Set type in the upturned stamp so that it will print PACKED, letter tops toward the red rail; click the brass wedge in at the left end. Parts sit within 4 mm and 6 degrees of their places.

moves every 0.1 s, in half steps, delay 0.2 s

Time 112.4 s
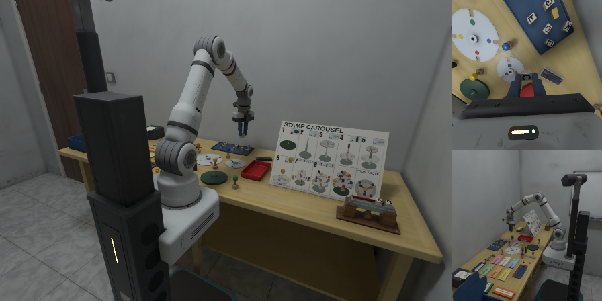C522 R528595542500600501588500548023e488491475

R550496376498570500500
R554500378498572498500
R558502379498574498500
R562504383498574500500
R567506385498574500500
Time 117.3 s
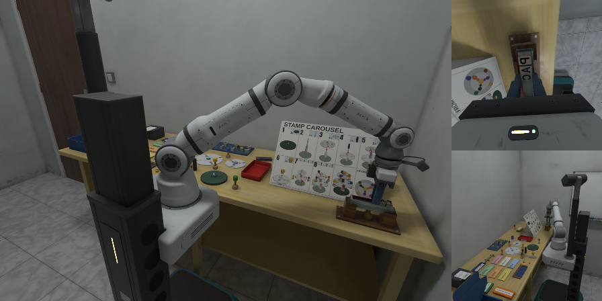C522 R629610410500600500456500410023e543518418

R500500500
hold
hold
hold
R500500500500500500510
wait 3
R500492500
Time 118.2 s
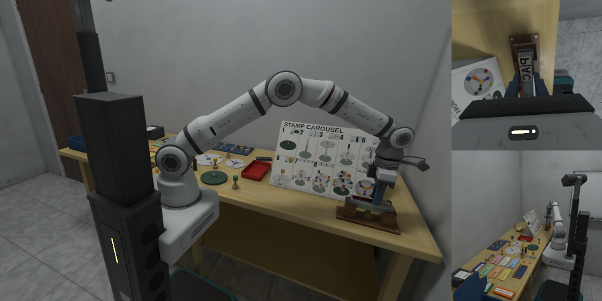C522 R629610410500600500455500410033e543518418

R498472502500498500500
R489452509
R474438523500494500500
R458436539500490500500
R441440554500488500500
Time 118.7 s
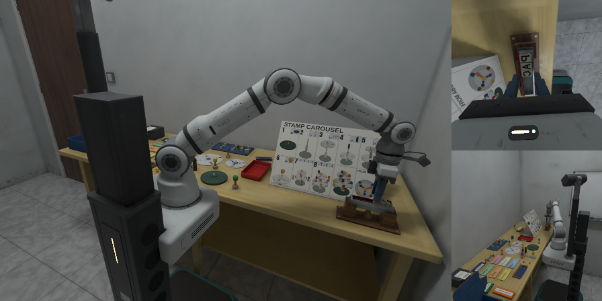C522 R628605411500600500456500410033e541515419

R427448568500484500495
R416458579500480500500
R408468586500476502500
R405478590500472502500
R405488592500470500500
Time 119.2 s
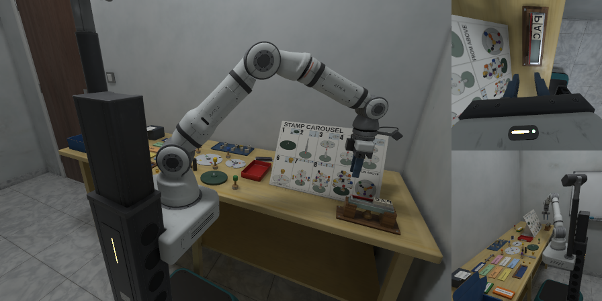C522 R612590426501600500468500405028e525498426

R405496592500466500500
R405500592502464502500
R407506594502460502500
R407508596500458502500
R410512598500456502500
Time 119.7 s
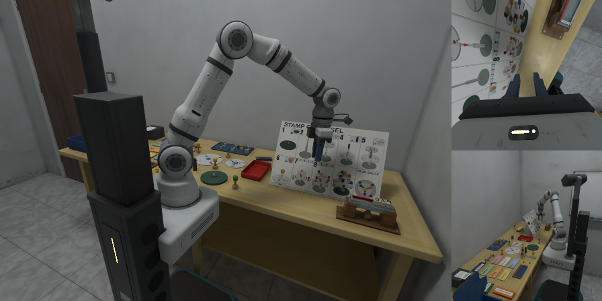C522 R587588450501600500496500400028e506486435

R414514599500456500500
R416516603502454500500
R421518607502450502500
R427520610500450502500
R435522613500450502500
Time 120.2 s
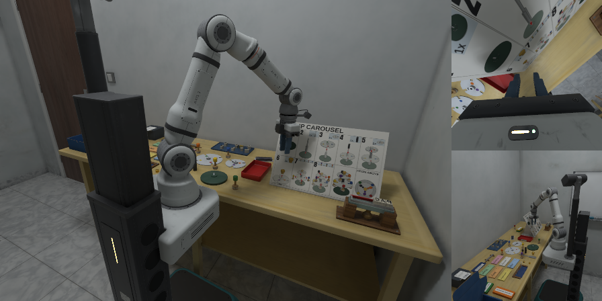C522 R564591476501600500536499407028e494481442

R444524618502448502500
R452526622502448500500
R463528626502450500500
R469530628502450500500
R479530629500450502500
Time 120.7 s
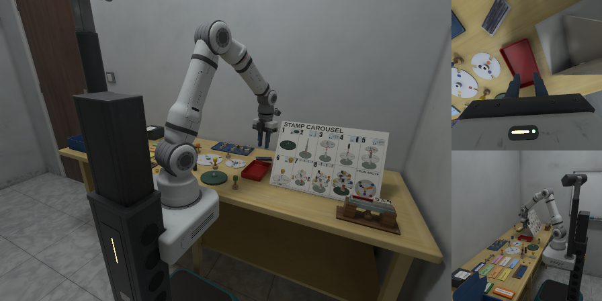C522 R547597506500600500574500433028e492484455

R485530630500452502500
R489532632502456500500
R493532629502458500500
R497532627502460500500
R500532621502464500500
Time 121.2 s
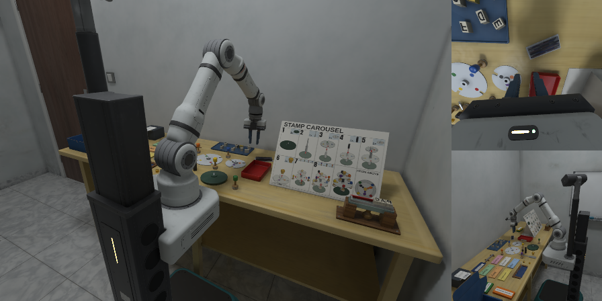C522 R542604539500600499596500471028e496496476

R501530610502470500500
R502526598502474500500
R505522584502478500500
R505518568502484500500
R503512548502490500500
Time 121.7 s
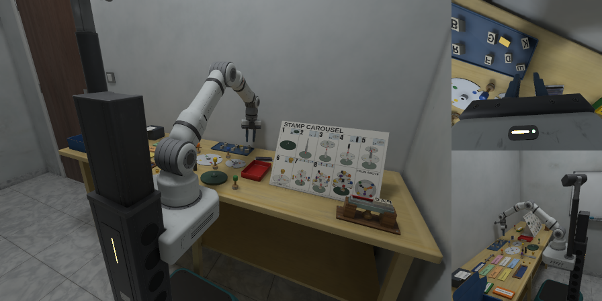C522 R541612569500600500600500501028e500515496

R501508530500494500500
R501502514
R500500504
R500498500502500500500
hold
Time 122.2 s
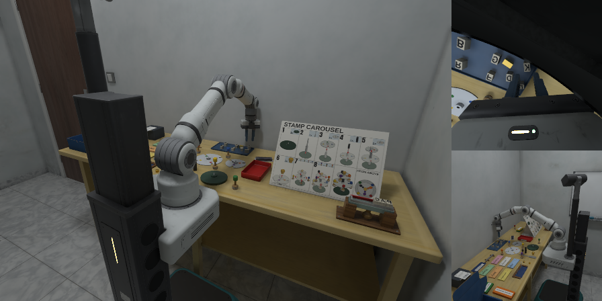C522 R542615581500600499599500511028e501526504

hold
hold
R500502500
R500506500
R502514500
R502522500
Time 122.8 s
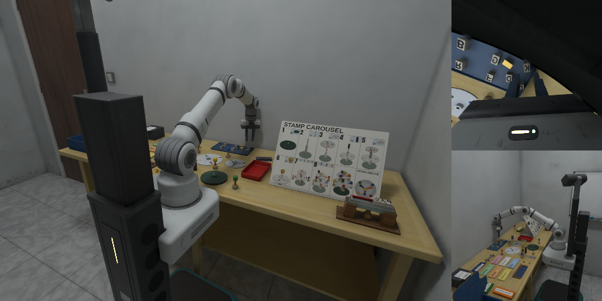C522 R542615581500600500599500511028e501526503

R500532500
R500536500
R500534500
R500528500
R500518500
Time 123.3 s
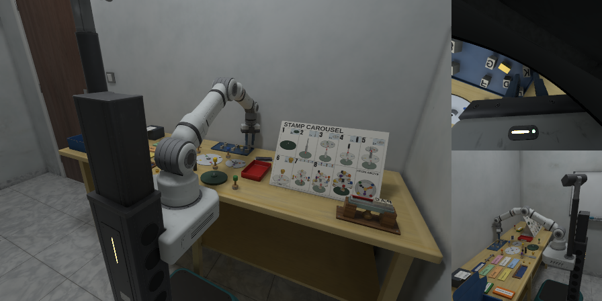C522 R542623581500600500599500511028e502529505

R500508500
R500502500
hold
hold
R500500500500498500472
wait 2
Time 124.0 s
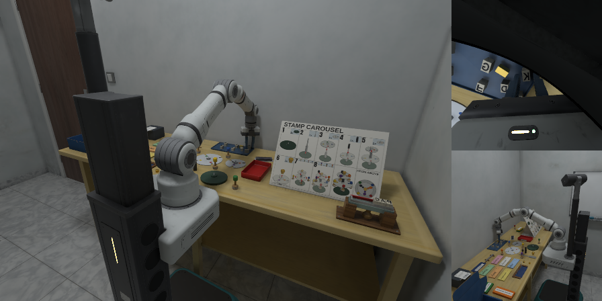C522 R542626581500600500599500511028e502531506

hold
R498498498
hold
hold
hold
hold
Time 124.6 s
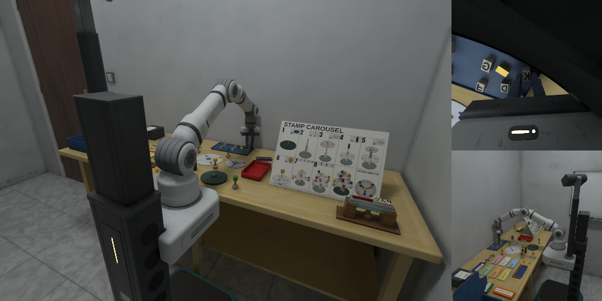C522 R542626581500600500599500511016e502530506

hold
R500494500
R500482500
R500464496
R499448492500502500500
R502438480
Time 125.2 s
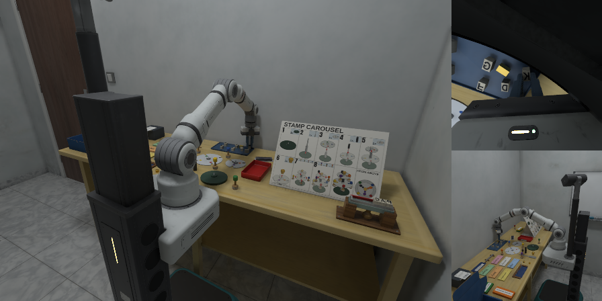C522 R542625581500600500599500511015e502530505

R504436463500504502500
R506434443500506502500
R504436423498508500500
R505438407498510500500
R505442395498510500500
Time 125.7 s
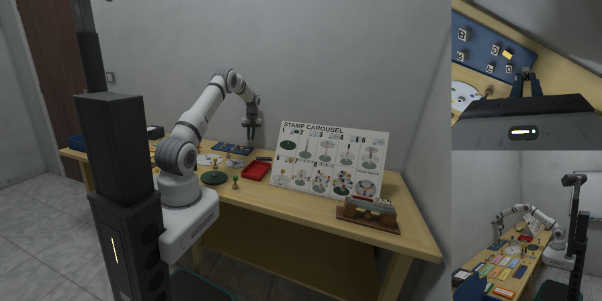C522 R542609574500600501600500508015e500517498

R506448385500512500500
R507454377500514500500
R509460372498514500500
R511466372498514500500
R513472372498514500500
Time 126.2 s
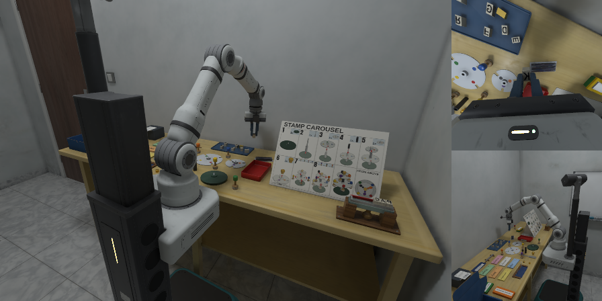C522 R544595546500600501600500498015e496496477

R517476370498514500500
R523480369498516500500
R529484370498516500500
R537490372500514500500
R545496375500514500500
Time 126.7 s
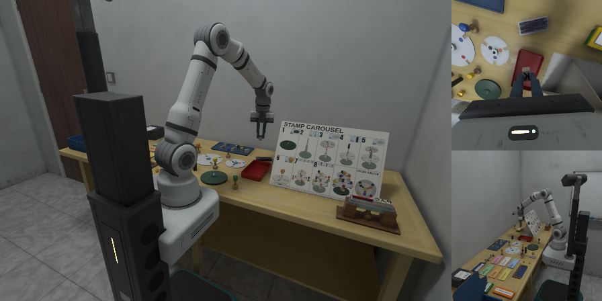C522 R547588512500600501599500485015e490484455

R554500378498514500500
R560504381498512500500
R569508384498512500500
R577514388498512498500
R583516393498510498500
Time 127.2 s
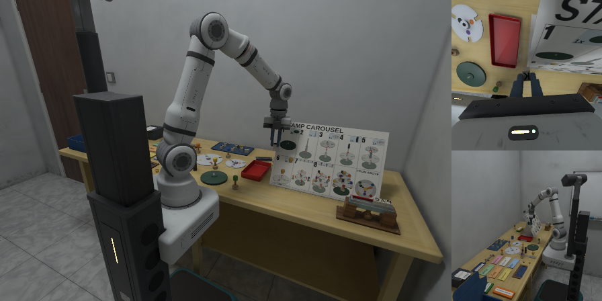C522 R559587479499600501596501473015e490480441

R588518396498508498500
R590522400500508500500
R595524404500508500500
R597524406498508498500
R597524408498508498500
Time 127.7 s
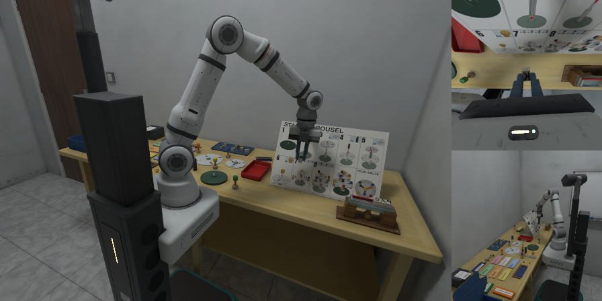C522 R579591451500600501593501464015e503484435

R595526412500506498500
R594526418500504500500
R587524425500504500500
R579522432500504498500
R570520440500504498500
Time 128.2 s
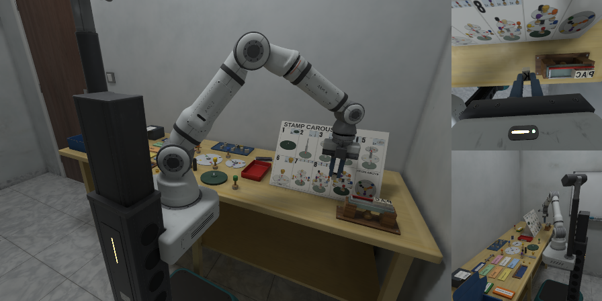C522 R603597428499600501591501459015e522495427

R557516450
R544514461
R531508473498502498500
R518504484
hold
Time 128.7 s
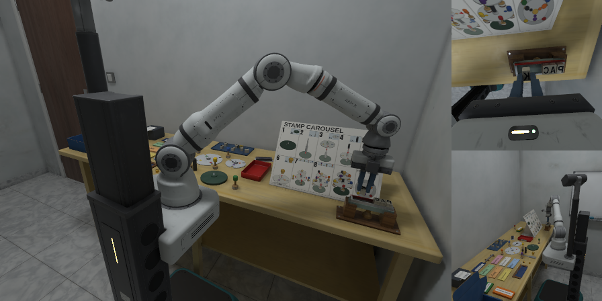C522 R620602413500600501590501456015e535508420

hold
R500500500
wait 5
R500502502
R500506502
R500510500
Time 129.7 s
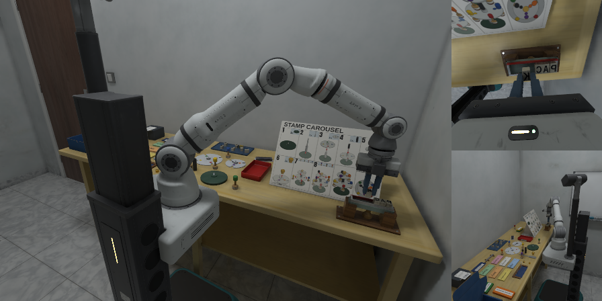C522 R623603411500600500589500455015e537510419

R500514500502498500500
R500516500
R500518500500500500500
R500518500
R500516500
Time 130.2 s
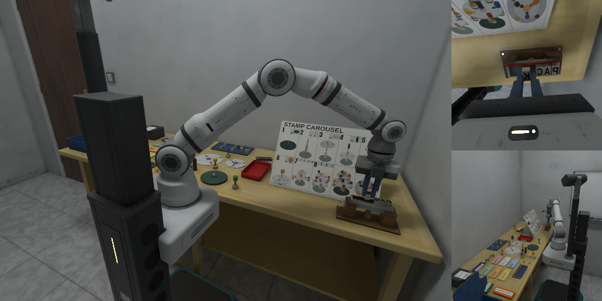C522 R623606411500600501590500456015e538511419

R500512500
R500508500
R500506500
hold
R500502500
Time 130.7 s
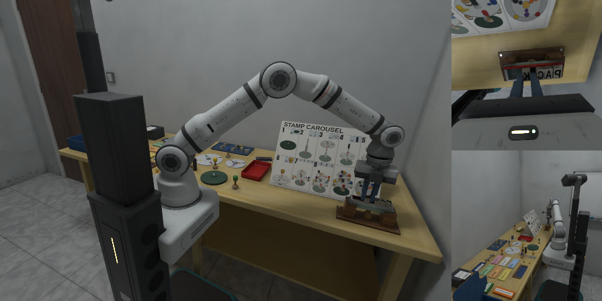C522 R623609411500600500590500456015e539512419

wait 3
R500502500500500500510
R500502500500500500506
hold
hold
R498492500
R496476502
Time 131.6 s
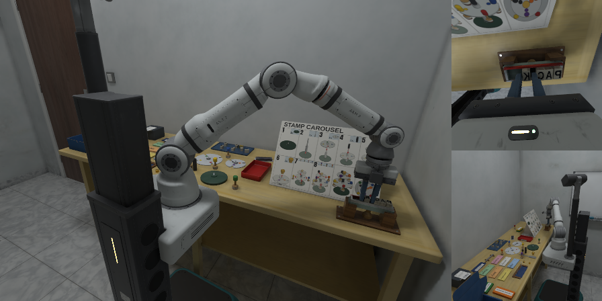C522 R623610411500600500590500456021e539513419

R489464509
R478458520
R459456534500498500500
R443456550500496502500
R428460564500496502515
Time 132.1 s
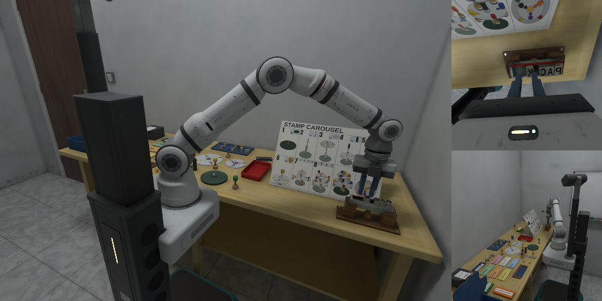C522 R620604413500600500590500456021e535508420

R417464573500494500500
R408470580500494500500
R402476584500492500500
R403484588500492502500
R403488590500490502500
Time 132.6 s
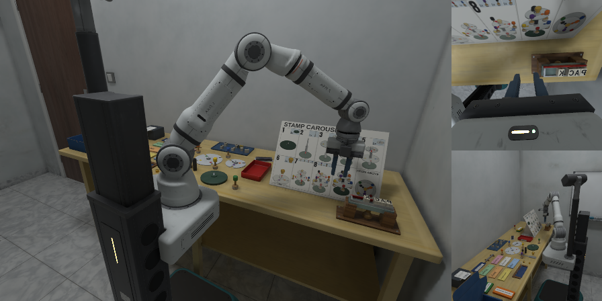C522 R601594430501600500592500460032e519493428

R405492592500490502500
R407496594502490500500
R410500598502490502500
R412502602500488502500
R416508605500486502500
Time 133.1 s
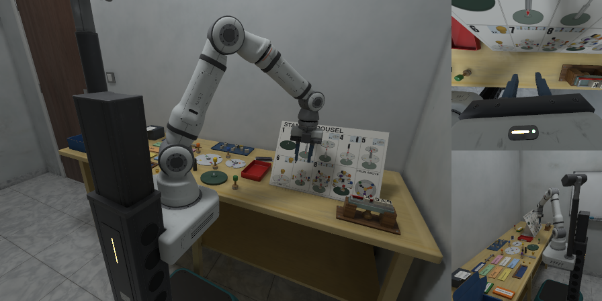C522 R576591454501600500595499468036e500483436

R423512608500486500500
R429514612502488500500
R436518617502488502500
R444522620500488502500
R452526624500486502500
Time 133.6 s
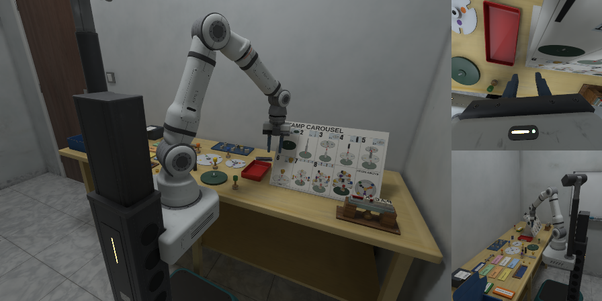C522 R555593482501600500598499479036e490480443

R461528627502486500500
R467530628502488500500
R473532629502488500500
R479534631502488502500
R483536628502490502500
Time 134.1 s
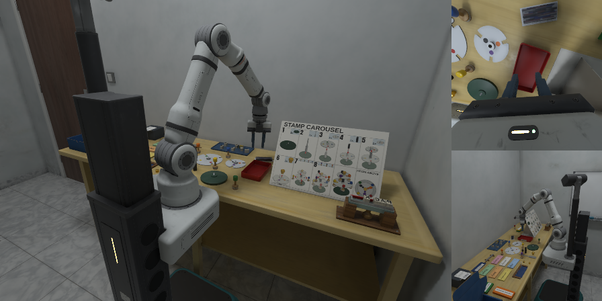C522 R542600513500600500600500490036e492486459

R487536626500492500500
R490534620500492500500
R493532609502492500500
R494528595502492500500
R494524581502494500500
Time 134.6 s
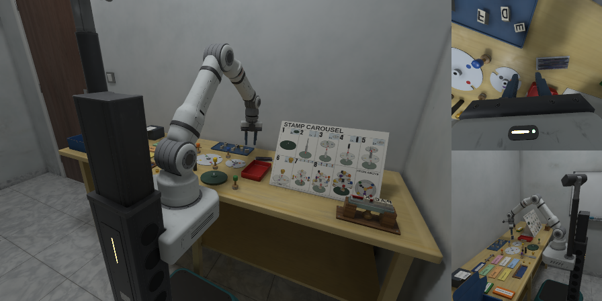C522 R538608546500600499600500499036e496499481

R496520563502496500500
R499514544
R499506526
R499502512
R502500502500498500500
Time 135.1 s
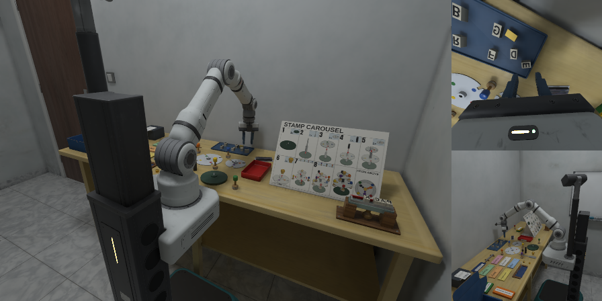C522 R537614565500600500600500504036e497511494

hold
R500500500
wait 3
R500502498
R500506498
R500514498
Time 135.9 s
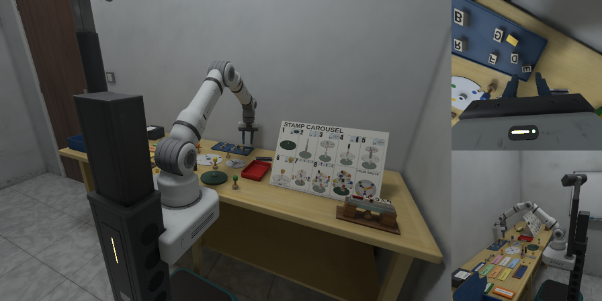C522 R537615567500600500600500505036e498512495

R498522498
R498532500
R500536500
R500536500
R500528498
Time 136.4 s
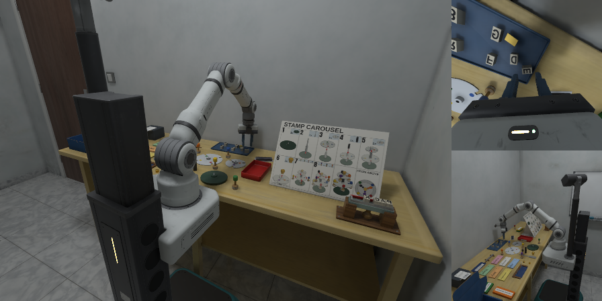C522 R536619566500600500600500505036e498514496

R500518500
R500508500
hold
R500500500
hold
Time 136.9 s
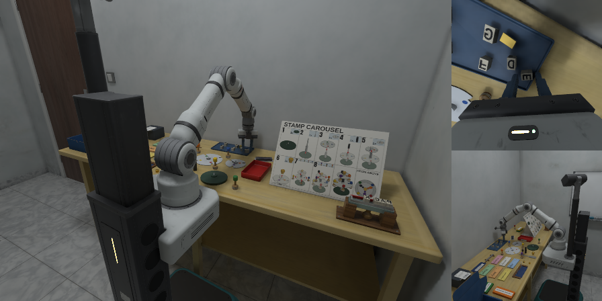C522 R536626567500600500600500505036e499517498

hold
R500500498500502500464
hold
hold
hold
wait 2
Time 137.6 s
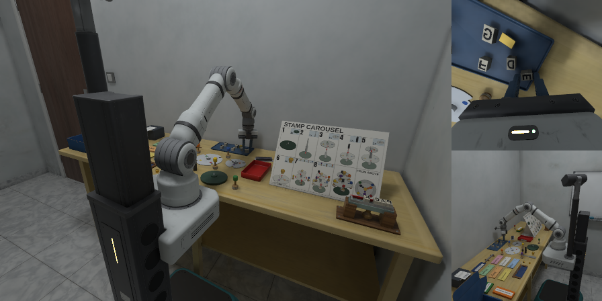C522 R536626566500600500600500504024e499517498

R500496500
R500484502
R500470502500502500500
R499456494500506500500
R502446482500510500500
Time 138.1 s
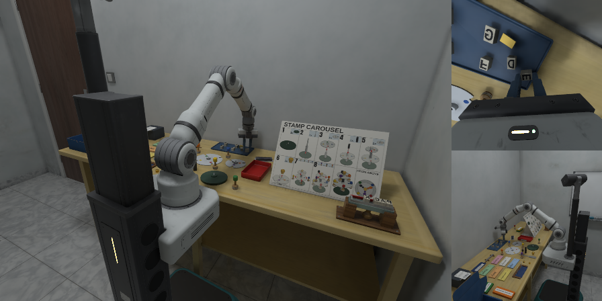C522 R537624567500600500600500504023e499517498

R506440461500514500500
R508438443500518500500
R510440423500522500500
R512444406500526500500
R517450392500530500500
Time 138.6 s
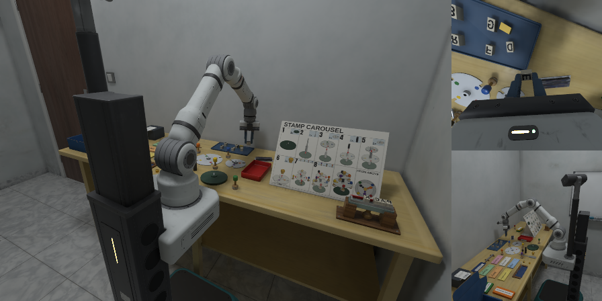C522 R538610557500600500600500492023e497507490

R520456383498534500500
R522462377498538500500
R523466375498540500500
R527472373498542500500
R531478372498546500500
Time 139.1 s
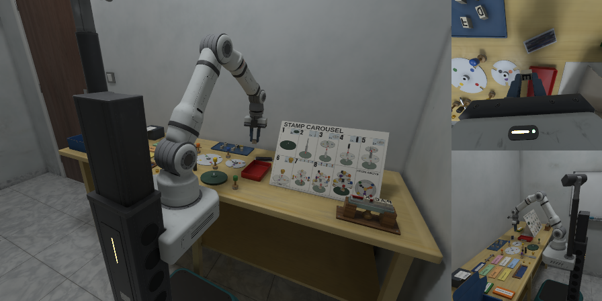C522 R542598528500600501593500462023e494491469

R535484372498548500500
R541488373498550500500
R550492376498552500500
R556496380498552500500
R562502381498552500500
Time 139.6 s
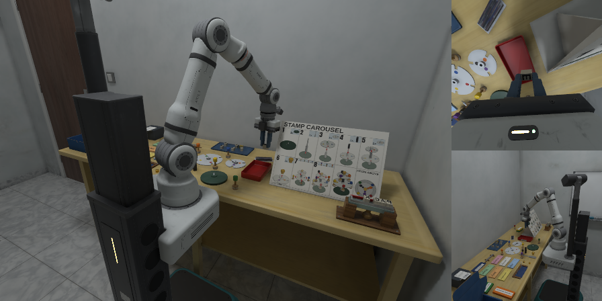C522 R551593494500600501568500427023e490482450

R571504384498554500500
R577510390498554500500
R583512393498552500500
R588514396498550498500
R592514400500548498500
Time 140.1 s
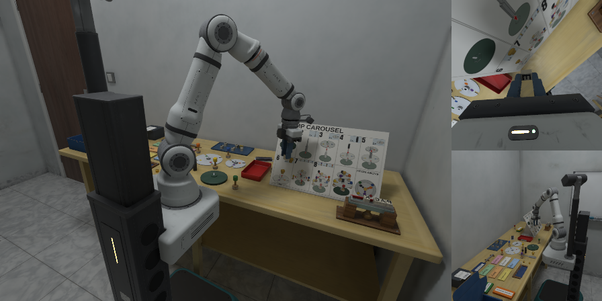C522 R568594464499600501526501404023e496482440

R595516404500546500500
R597518406498542500500
R595520410498538498500
R594518414498536498500
R586516421500532498500
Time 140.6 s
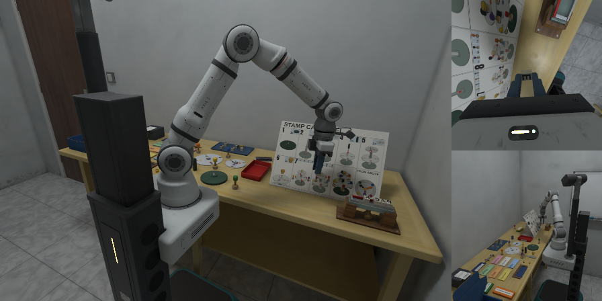C522 R592598439499600501485500401023e512489432

R579516430500528500500
R568512441498522500500
R557510452498518498500
R541508466500512498500
R528504477500508500500
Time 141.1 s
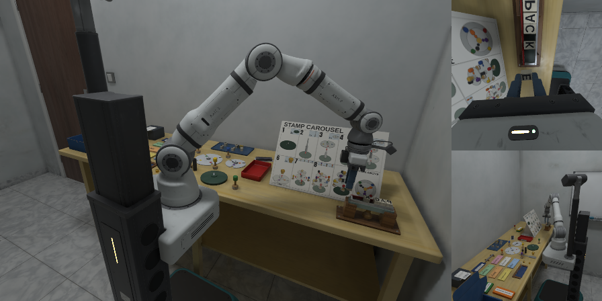C522 R612602420499600500461500408023e528501424

R515502486
hold
R500500500500500498500
hold
hold
